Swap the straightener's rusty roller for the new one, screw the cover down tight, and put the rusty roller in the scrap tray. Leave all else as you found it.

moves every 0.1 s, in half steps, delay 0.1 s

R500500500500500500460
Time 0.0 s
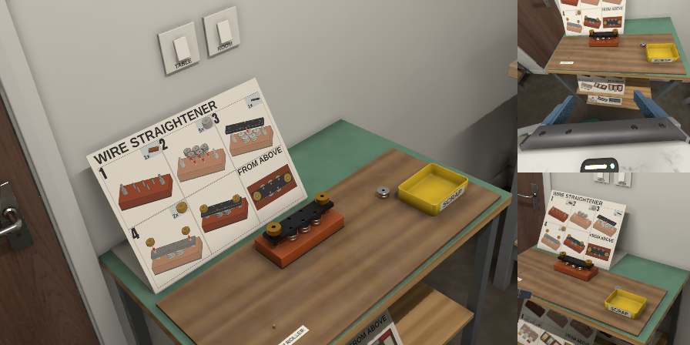C535 R589655407438565544561506579110e571560332

R497500510500500500460
R493502527500500498460
R487504552500500496460
R482506576502500496460
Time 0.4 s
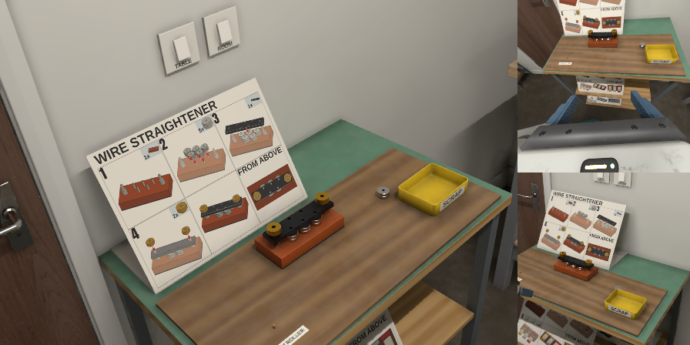C535 R588656411439566543561505579095e572560333

R475508593502500496460
R472508599501502494465
R466508600501502494500
R460508599501502494500
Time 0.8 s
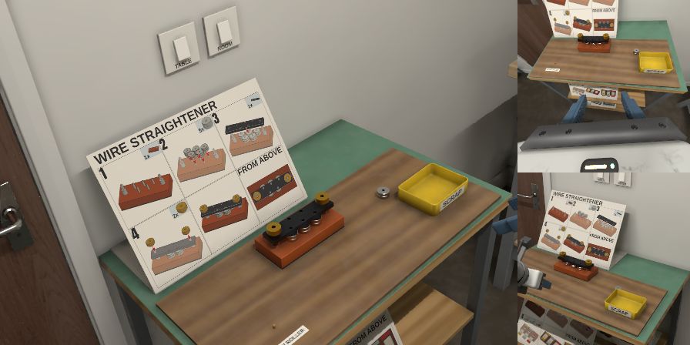C535 R583658430442568544562502579059e576561341

R452508597502502496500
R445508594502504498500
R439506591
R434506585500504498500
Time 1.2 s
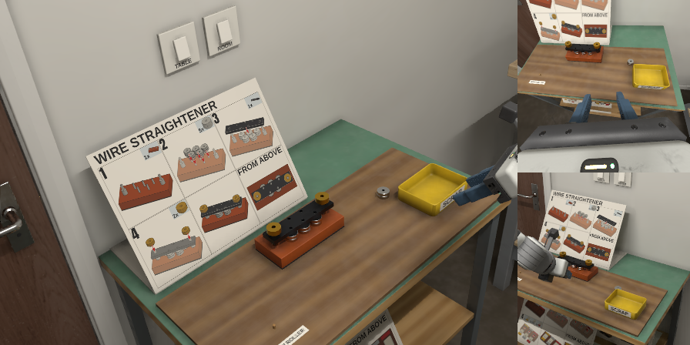C535 R573660450444570545563500578046e577564353

R428506582500506498500
R423508576
R423512570500504498500
R422514564495504494500
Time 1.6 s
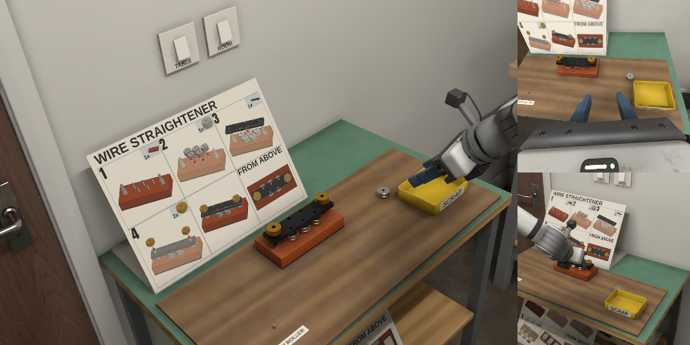C535 R557661467446571546565500576046e575567363

R423516554489504487500
R430518543480502478500
R433520535475500472500
R435520533475500470500
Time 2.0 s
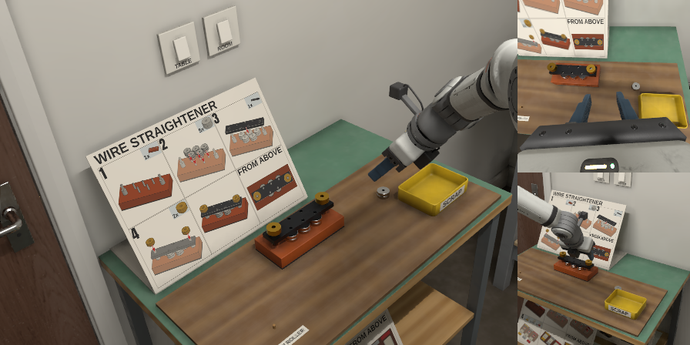C535 R542665478456582538566501575046e568571373

R435522529475500470500
R434524527473500471500
R432524525473502471500
R432522523475502468500
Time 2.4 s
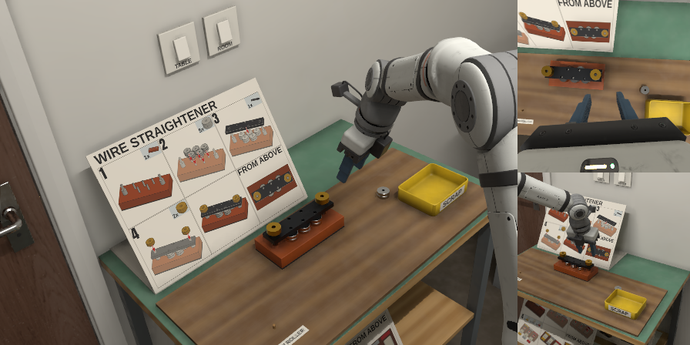C535 R528670484476595520566501575046e558578385

R436520521475500470500
R440520520475500472500
R455524517482500480500
R473526509491500489500
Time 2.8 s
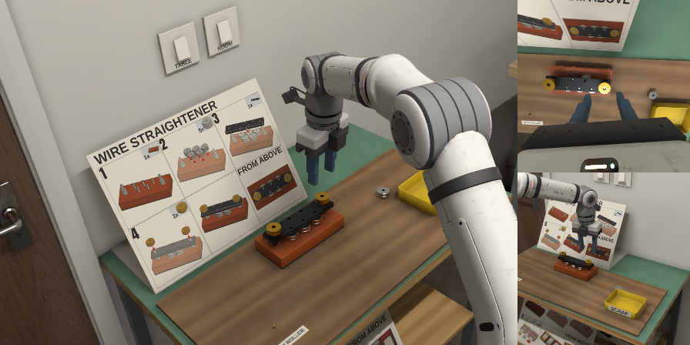C535 R514674488497600503566500575046e545592399

R490518503496500496500
R498508500
R500504500500500500500
hold
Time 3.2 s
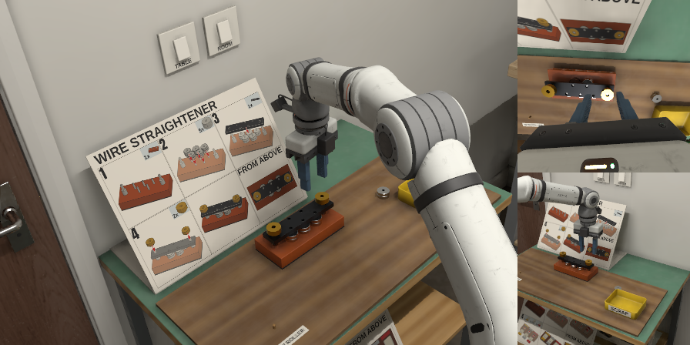C535 R512678489500600499566500575046e541599403

hold
R502502500
R510512497500502500500
R516526496
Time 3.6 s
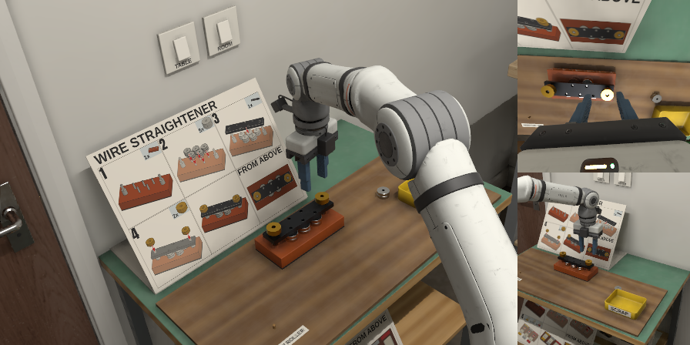C535 R512678489500600500566500575046e541599403

R518536496500502500500
R516542496500502500500
R508538499
R502532500
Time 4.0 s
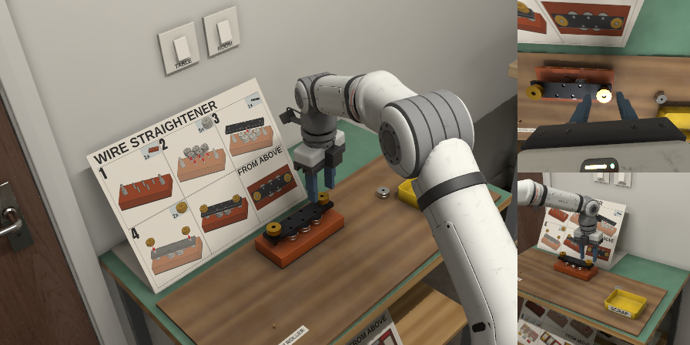C535 R516686488500600500568500574046e543599404

R500520500
hold
hold
R500498500500500500476
hold
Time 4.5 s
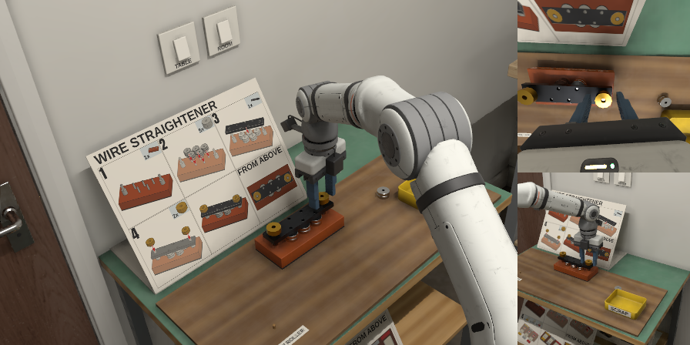C535 R516690488500600500568500574046e542600405

hold
hold
hold
hold
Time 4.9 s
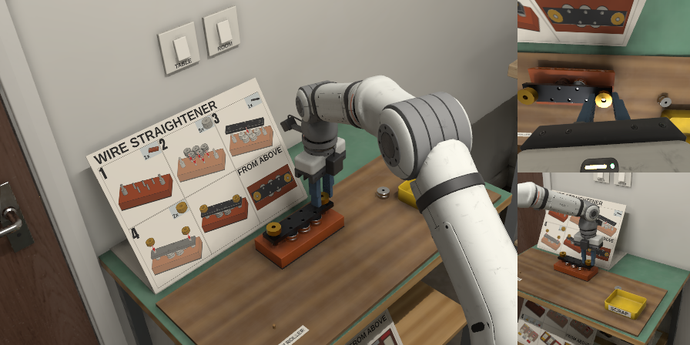C535 R516690488500600500568500574029e542600405

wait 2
R500500500500456500490
R500500500500412500500
R500500500500392500500
R500500500500390500500
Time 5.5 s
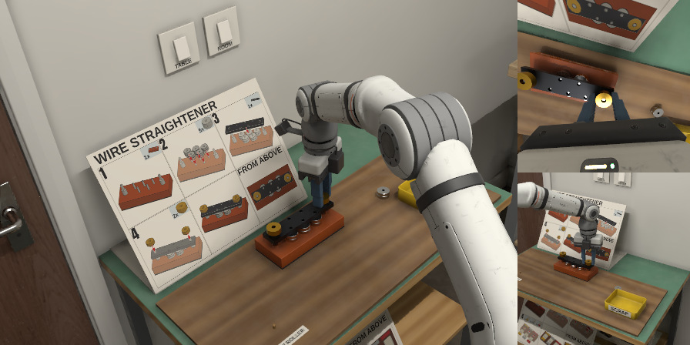C535 R516690488500600500542500591029e542600405

R500500500502390500500
R500500500502390500500
R500500500500390500500
R500500500500390500500
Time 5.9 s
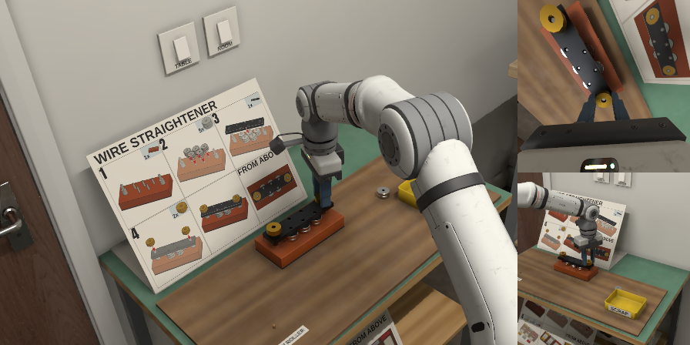C535 R516690488500600500464500593029e543600405

R500500500502390500500
R500500500502390500500
R500500500500390500500
R500500500500390500500
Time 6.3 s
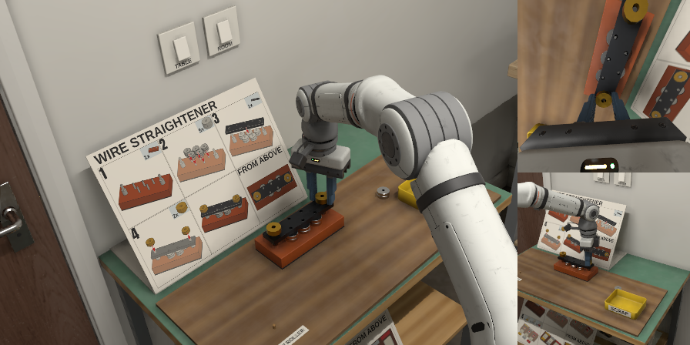C535 R516689488500600500408500538029e542600405

R500500500500390500500
R500500500500390500500
R500500500502390500500
R500500500502390500500
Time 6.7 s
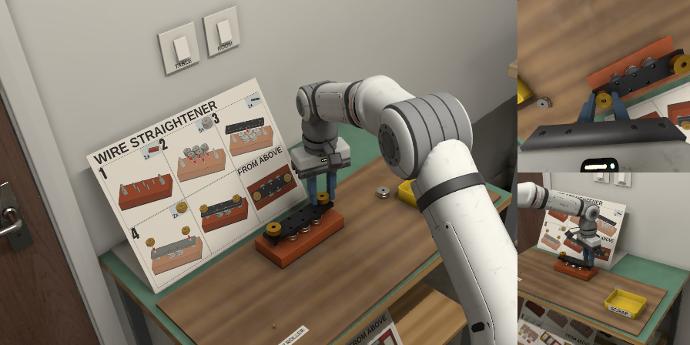C535 R516689488500600500408500460029e543600405

R500500500500390500500
R500500500500390498500
R500500500502390498500
R500500500502390500500
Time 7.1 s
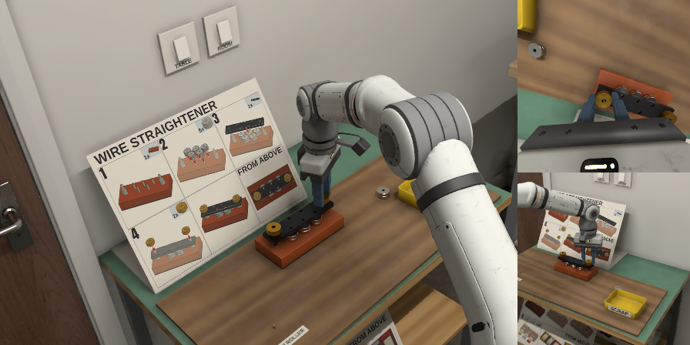C535 R516689488500600500466500406029e543600405

R500500500502390500500
R500500500502390500500
R500500500502390500500
R500500500502390500500
